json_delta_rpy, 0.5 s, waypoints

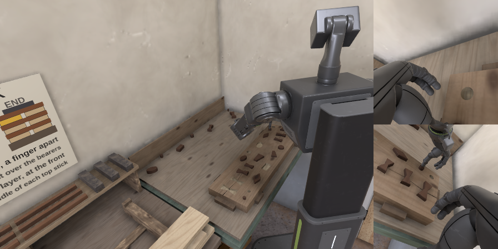R 368 -212 155, 4 2 -100, 86 50 5, 50, tips 13 8 104, 20 70 105, 5 71 106, -9 34 56, -18 33 50. L 565 -28 82, 4 0 -100, -99 10 -4, 51, tips 12 -6 105, 20 -70 105, 5 -70 105, -8 -33 55, -18 -33 50. Base. Camera -684 523 837, 88 -2 -47, -8 -99 -11

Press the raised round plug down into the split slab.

{"right": {"position": {"x": 5.2, "y": -0.1, "z": -2.1}, "rotation": {"roll": 0.0, "pitch": 0.3, "yaw": 0.0}, "thumb": {"thumb_x": -0.2, "thumb_y": 0.5, "thumb_z": 0.5}, "index": {"index_x": 0.0, "index_y": 0.2, "index_z": 0.0}, "middle": {"middle_x": 0.0, "middle_y": 0.1, "middle_z": 0.0}, "ring": {"ring_x": 0.0, "ring_y": 0.0, "ring_z": 0.1}, "little": {"little_x": 0.2, "little_y": 0.0, "little_z": 0.1}}, "left": {"position": {"x": -6.4, "y": 77.2, "z": -12.4}, "rotation": {"roll": -1.9, "pitch": -0.8, "yaw": 14.3}, "grip": 0.23, "thumb": {"thumb_x": 1.2, "thumb_y": -16.8, "thumb_z": -2.2}, "index": {"index_x": -0.5, "index_y": 9.1, "index_z": -0.5}, "middle": {"middle_x": 0.0, "middle_y": 8.4, "middle_z": -1.0}, "ring": {"ring_x": 0.0, "ring_y": -0.5, "ring_z": -1.0}, "little": {"little_x": 0.2, "little_y": 0.1, "little_z": 0.0}}, "base": {"forward": 0.1, "left": 0.0, "turn_left": 0.0}}
